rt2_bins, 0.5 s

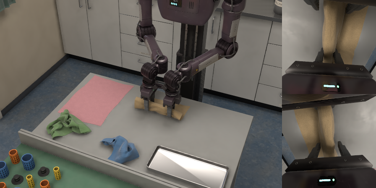R 383 -63 869, 0 0 -100, 100 -1 0, 59. L 383 53 855, 0 0 -100, -100 1 0, 31. Base. Camera 1699 501 2069, -71 -33 -62, -41 91 -1

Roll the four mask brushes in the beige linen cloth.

0 113 112 161 129 116 128 124 128 128 128 128 128 128 189 128 128 128
